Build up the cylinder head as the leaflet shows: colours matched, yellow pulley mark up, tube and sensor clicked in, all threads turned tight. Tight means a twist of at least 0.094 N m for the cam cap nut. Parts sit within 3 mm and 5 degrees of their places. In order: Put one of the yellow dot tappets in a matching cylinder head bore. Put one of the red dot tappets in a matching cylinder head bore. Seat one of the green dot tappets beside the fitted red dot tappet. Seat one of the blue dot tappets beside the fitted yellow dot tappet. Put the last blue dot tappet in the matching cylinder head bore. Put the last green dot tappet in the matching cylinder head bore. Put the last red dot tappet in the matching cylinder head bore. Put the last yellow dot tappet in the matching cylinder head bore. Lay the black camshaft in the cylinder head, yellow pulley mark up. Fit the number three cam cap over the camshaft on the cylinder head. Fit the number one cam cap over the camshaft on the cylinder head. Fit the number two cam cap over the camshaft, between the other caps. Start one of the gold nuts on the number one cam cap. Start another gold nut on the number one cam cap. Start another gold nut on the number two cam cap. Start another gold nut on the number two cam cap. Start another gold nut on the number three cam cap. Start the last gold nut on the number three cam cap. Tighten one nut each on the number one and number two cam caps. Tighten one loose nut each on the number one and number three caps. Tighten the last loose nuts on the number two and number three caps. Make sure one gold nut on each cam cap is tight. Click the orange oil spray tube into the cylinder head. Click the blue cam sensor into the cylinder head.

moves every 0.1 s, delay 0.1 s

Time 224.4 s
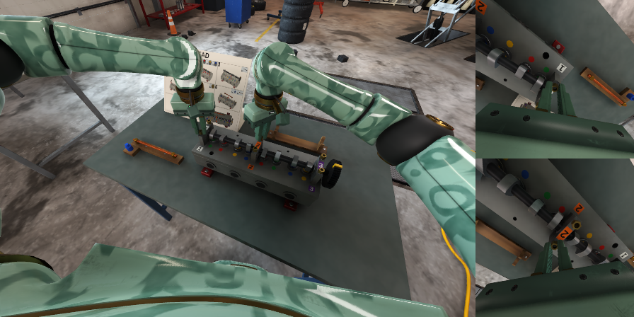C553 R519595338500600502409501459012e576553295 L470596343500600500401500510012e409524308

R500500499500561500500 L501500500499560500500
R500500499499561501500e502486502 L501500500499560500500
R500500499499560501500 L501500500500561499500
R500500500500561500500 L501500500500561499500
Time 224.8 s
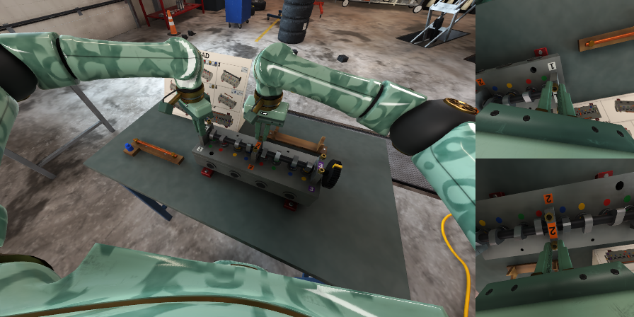C553 R520595338500600502410499543012e578546295 L470596343499600499444500583012e408530308

R499500500500561500500 L501500500500560499500
R499500500500561500500 L501500500500561500500
R499500500500561500500 L501500500500561500500
R499500500500560500500 L501500499500561500500
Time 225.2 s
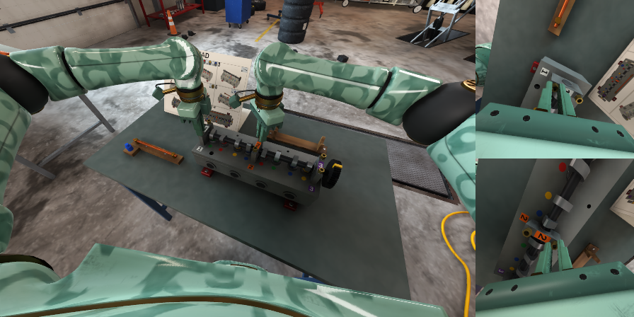C553 R520595338500600502465498594012e578539296 L470596344500600500517500599012e407536308

R499500500500561500500 L501500499499561500500
R500500501500561500500 L501500499499561500500
R500500501501561500500 L501500499499561500500
R500500501501560500500 L501500499499561499500
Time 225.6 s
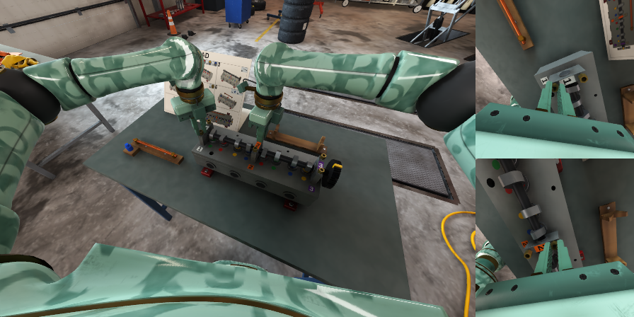C553 R519595338500600501549499587012e577532296 L470596344499600500586501551012e407542308

R500500501501561500500 L501500499499561500500
R500500502501561500500 L500500499500560500500
R500500502501561500500 L500500499500561500500
R501500502501561500500 L500500499499561500500
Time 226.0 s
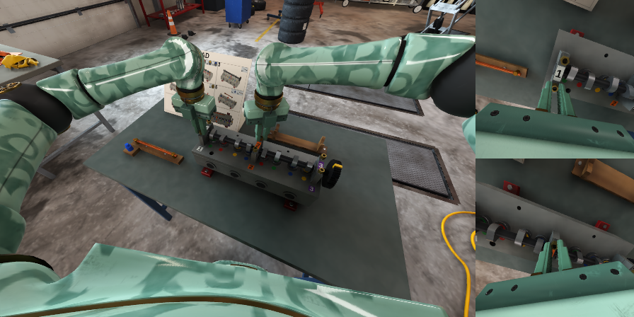C553 R519595338500600501600500508012e576525295 L470596344500600500590500457012e407548308

R501500502501560500500 L500500499499561500500
R501500502501556500500 L500500499499556500500
R502500502501536500500 L500500499500536500500
R502500502501515499512 L500500499500515500512
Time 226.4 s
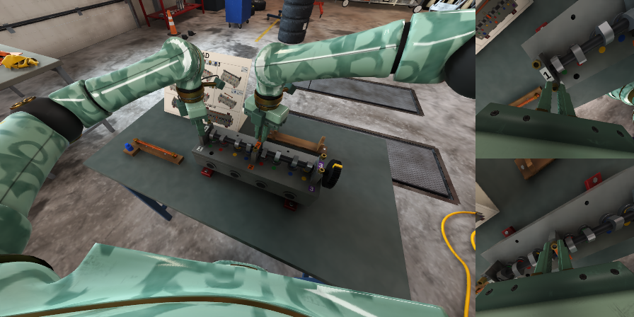C553 R519595338500600501572501430012e573518294 L470596344500600500526500404012e409554308

hold
hold
R499499499500499500500
R499499499500496500500 L499499500500496500500
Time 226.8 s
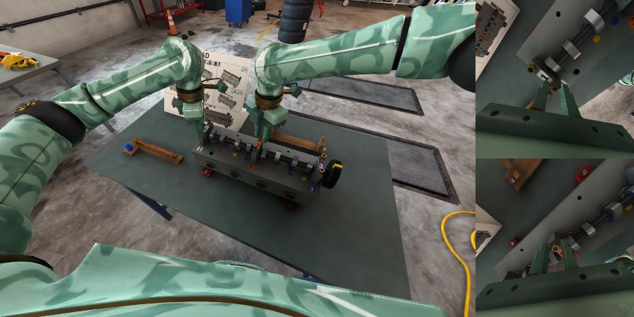C553 R520595338500600502562501421024e572517294 L470596343500600500513500401024e409555307

R500499499500478500500 L500499500500478500500
R500500499500458500500 L500500500500458500500
R500500499500447500500 L500500499500447500500
R500500500500446500500 L500499499500446500500
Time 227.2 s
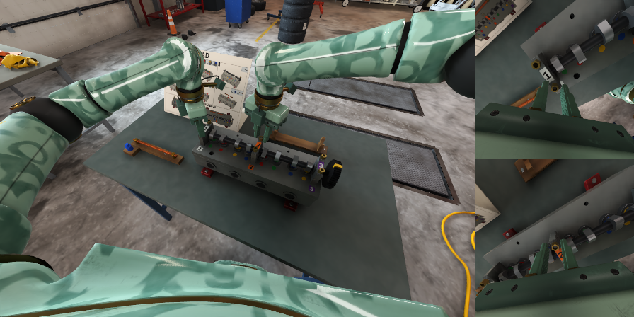C553 R519595338500600502577501436024e574520294 L470596343500600500533500406024e408553307

R500499499500446500500 L500499499500446500500
R500500499500445500500 L500499500500445500500
R500500499500445500500 L500499500500445500500
R500500500500446499500 L500499500501446500500
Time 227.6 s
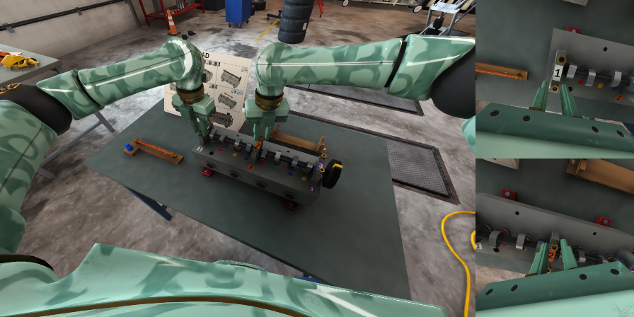C553 R520595338500600502600500508024e577527295 L470596343500600499590500457024e407547308

R500499500500445499500e501512501 L500500499501445500500
R499499499500446500500 L500500499500446500500
R500500499500446500500 L500499499500446500500
R500500499500445500500 L500499500500446500500
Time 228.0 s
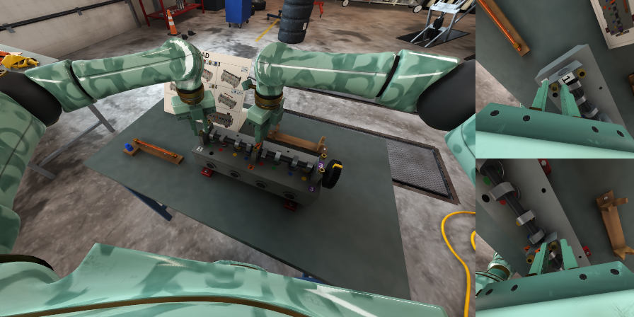C553 R519595338500600502557499582024e578533296 L470596343500600500591500542024e407542308

R500500500500446500500 L500499500500446500500
R500500500501446500500 L500499499500446500500
R500500499501445500500 L501499499500446500500
R499499499500449500500 L501499499500449500500
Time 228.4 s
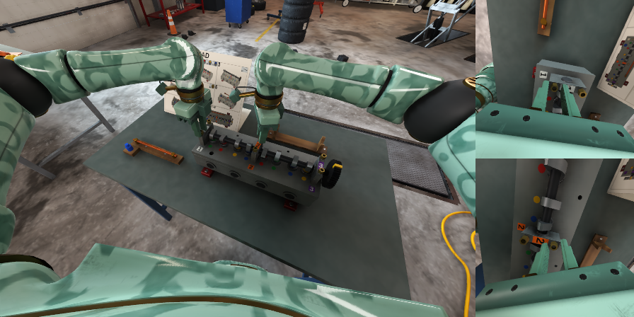C553 R520595338500600502482498598024e578540296 L470596343500600500534500594024e407536308

R500499499500468499500 L500499499500467500500
R500500499500487500476 L499500500500487500476
hold
hold
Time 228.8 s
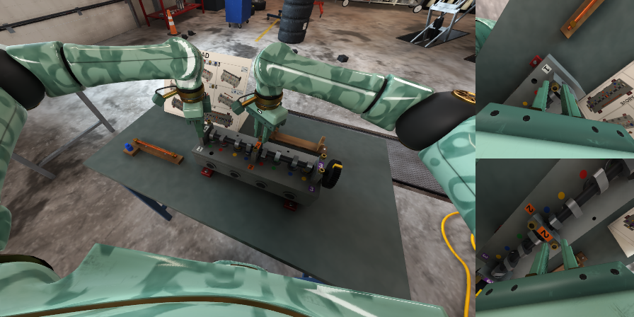C553 R520595338500600502438499578024e578544295 L470596343500600499486501599019e407533308

hold
R499499500500504500500 L500499500500504500500
R499499500500523500500 L500499500500522500500
R499500500500543500500 L500499500500543499500
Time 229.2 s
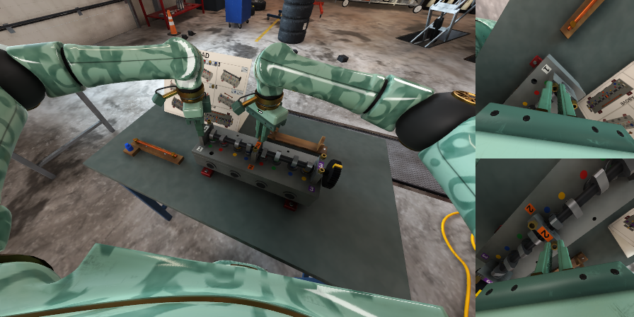C553 R520595338500600501438499578012e578544296 L470596343500600499487501599012e407533308

R500500500500554500500 L501499500500554499500
R500500500500556500500 L501499500500556500500
R500500500500556500500 L501499500500555500500
R500500501500557500500 L500499500500555500500
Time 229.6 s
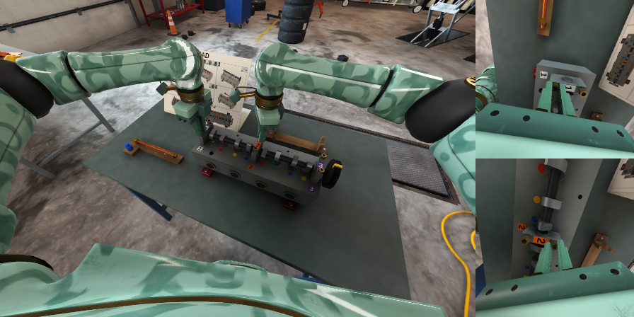C553 R520595338500600502503498600012e579538296 L470596344500600499554501584012e407538308

R500500501500557500500 L500499500500555499500
R500500501500557500500 L500499500500556499500
R500500501500557500500 L500499500500556500500
R500500501500556500500 L500499500500555500500
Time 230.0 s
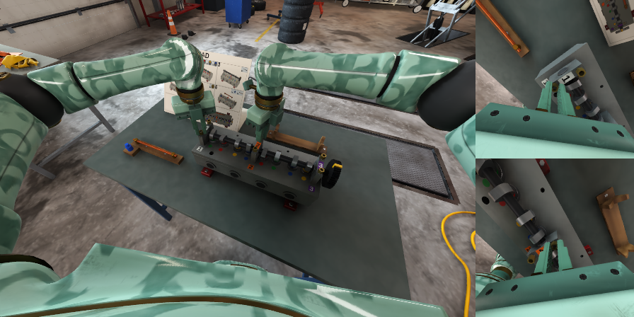C553 R519595338500600501567499574012e578532296 L470596344500600499596500530012e407544308

R500500501500557500500 L500499500500556500500
R501500502500557500500 L500499500500556500500
R501500502501557500500 L500499500500555500500
R501500502501557500500 L500499500500555500500
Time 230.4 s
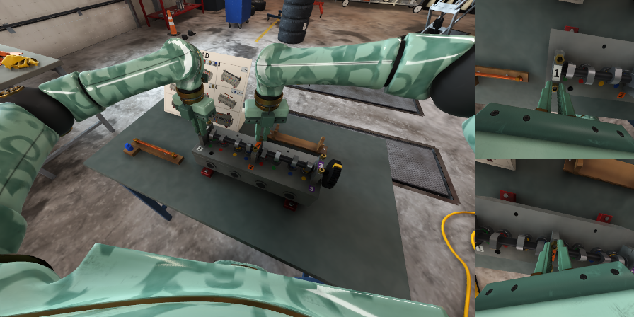C553 R519595338500600501600500493012e576525295 L470596344500600500582500443012e407550308

R501500502501557500500 L500499500500556500500
R501500501500553500500e491482497 L500499500500553500500
R501500500500535500500 L500500500500535500500
R500499500500514500500
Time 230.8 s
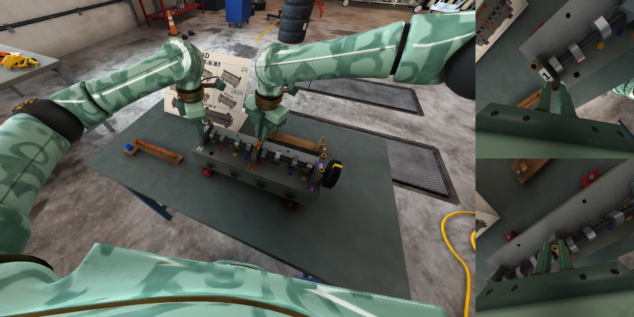C553 R519596338500600501566501425014e572518294 L470596344500600500519500402014e408555307

hold
hold
R500499500501500500512 L500500500500500500512
hold
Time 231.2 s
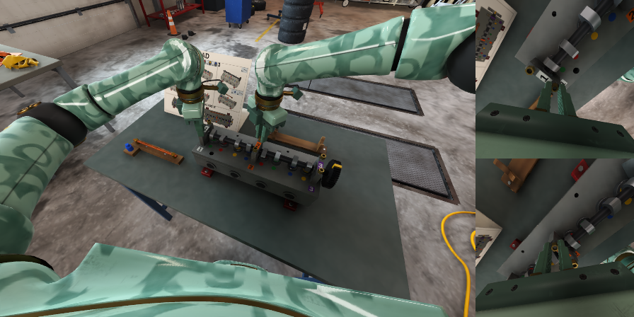C553 R520596338500600501556501417014e572517294 L470597344500600500507500400014e409556307

hold
L500500499
R500498499 L500498499
R500492499 L500492499
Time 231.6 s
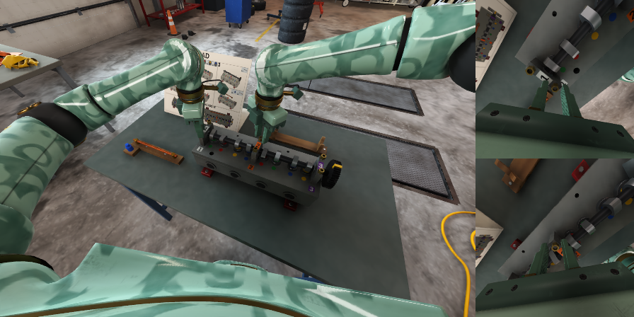C553 R520596338500600502556502417026e572517294 L470597344500600500507500400026e409556307

R502486498500498500500 L500485499500498500500
R505484495500487499500 L501483500500488500500
R508487492500474499500 L501485502500476500500
R510491491499462500500 L501491503500464500500
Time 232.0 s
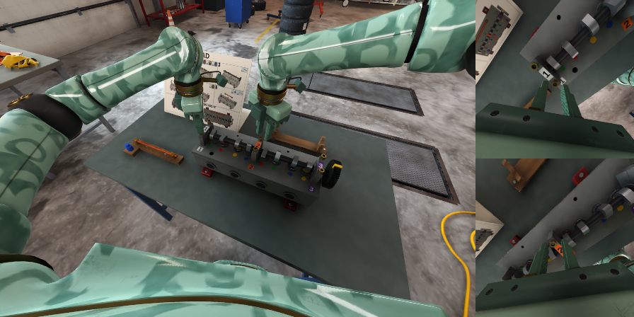C553 R521591337500600502566502425026e574515293 L470591344500600500518500402026e409552308

R512495490499454500500 L501496504500455500500
R513498489500450500500 L502499504500451500500
R514499488500449500497 L502499503500450500497
R514499488500450499500 L502499503500450500500
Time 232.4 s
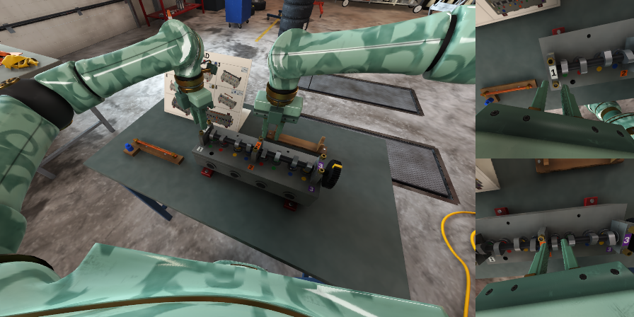C553 R525589333500600502596501472026e583518291 L471590345500600500567500426026e409546309

R514499488500450499500 L502499504500450500500
R514500488499450500500 L502500504500450500500
R514500488499450500500 L502500504500450500500
R514500488500450500500 L503499504500450500500
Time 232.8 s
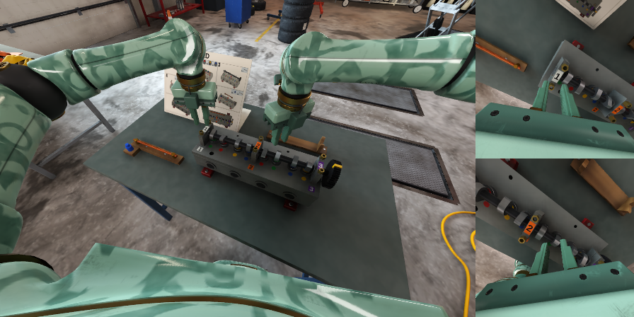C553 R532589328500600502586499552023e592524290 L472590347500600499600500499023e410540310

R514499488500450499500 L503499504501451500500
R514499488500449499500 L502499504501450500500
R514500488500450500500 L502499503500450500500
R514500488500450500500 L502499504500450500500
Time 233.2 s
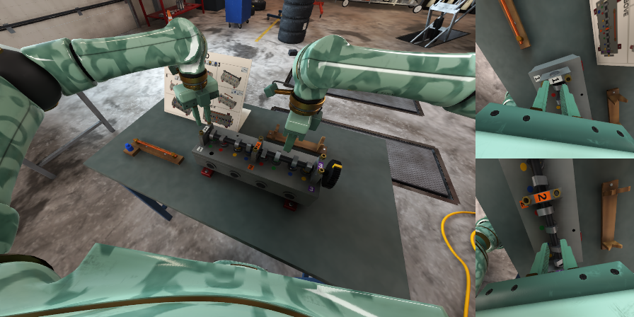C553 R538588323500600502530498595023e599530287 L472590349500600500576500565023e411535310

R514500488500450500500 L502499504500450500500
R514499488500450499500 L502499504500450500500
R514499488500450499500 L502499504500450500500
R513499488500450500500 L502499504500450500500
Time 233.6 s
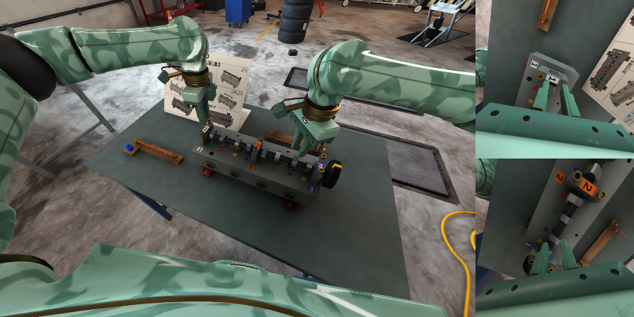C553 R544588319500600502459498591023e606537283 L473590351500600499514501599023e413530310

R513500488500450500500 L502500503501450500500e506485500
R514500488500450500500 L502499504501450500500
R514500488500449499500 L502499504500450500500
R514499489500450499500 L502499504500451499500
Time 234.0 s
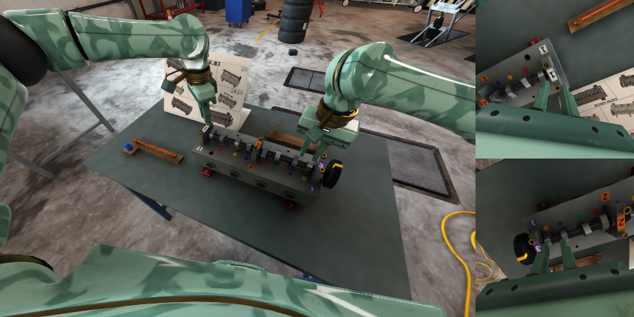C553 R549588313499600502409499541023e611543278 L474589353500600500444500583023e416524310

R514499488500451500500 L502500503500451500500
R513499488500451500500 L501500503500451500500
R513500489500453500500 L502499503500453500500
R511502491500461499500 L501500502500460500500e509487499
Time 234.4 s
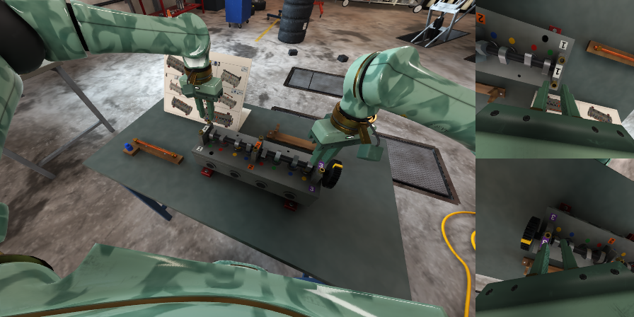C553 R555587309500600502404500472023e616548273 L475589354500600499404500527023e419519310

R508504493500470500500 L500501502500468500500
R504509496500483500500 L501505502501481500500
R501512498e499515497 L501509501500492500500
R500508500 L500507501
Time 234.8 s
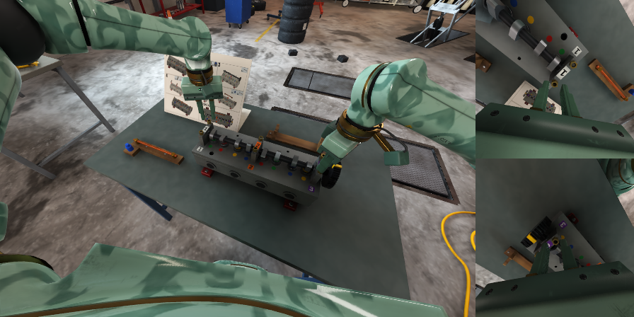C553 R558590307500600502420501440023e618554270 L475591356500600500401500489023e422516310

R500503500
hold
R500499499500500500500
hold
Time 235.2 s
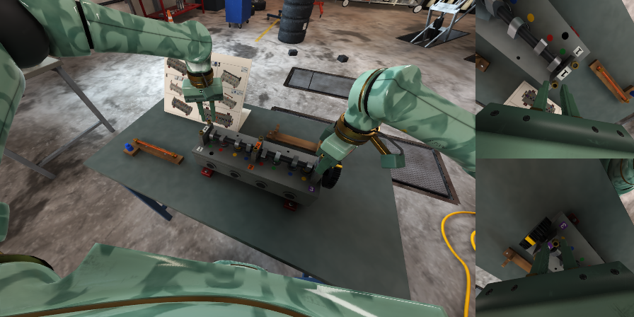C553 R558592307500600502420501439023e618556269 L475593356500600499401500488023e422517311

hold
hold
hold
R499502499 L500502499
R499505499 L500505500
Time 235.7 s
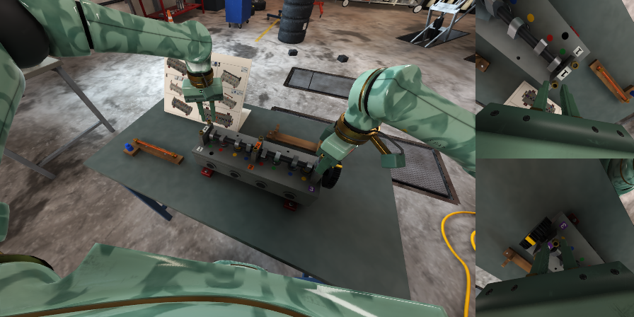C553 R558592307500600502421501439023e618556269 L475593356500600499401500488023e422517311

R499506498 L500507500
R500505498 L500506499
L500504499
R500500499500500500477 L500501499501500500477
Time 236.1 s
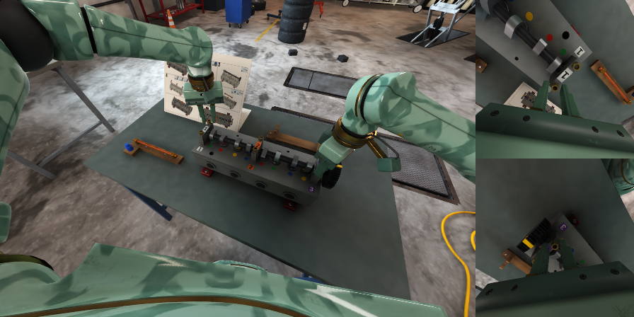C553 R558595306500600502420501439023e618558269 L475595356500600499401500488023e423519311

hold
R500500500
hold
R500500500500504500500 L500499500500504500500
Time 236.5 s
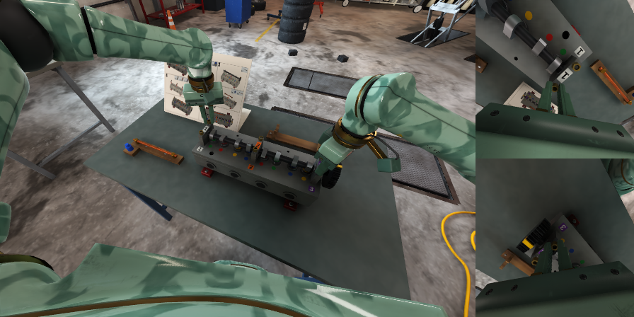C553 R558595306500600502421501439012e618558269 L475596356500600500401500488012e422519311

R500500500500523500500 L500499500500523500500
R500500500500544500500 L500499500500544500500
R500500500500555500500 L500499500500554500500
R500500500500558500500 L500499500500556500500
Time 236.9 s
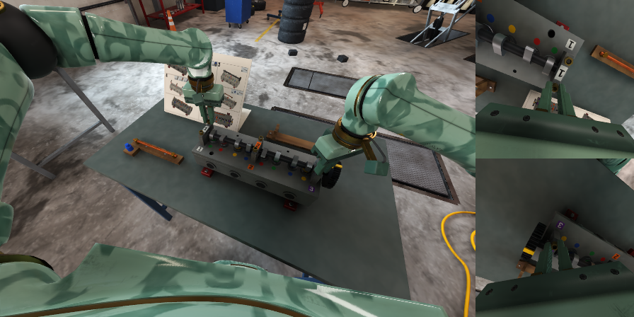C553 R558595306500600502406500467012e618555269 L475596356500600500402500520012e421522311

R500500500500559500500 L500499500500557500500
R500500500500559500500e502488501 L500499500500558500500e497512501
R500500500499558500500 L500499500500558500500
R500500500499557500500 L500499500500557500500
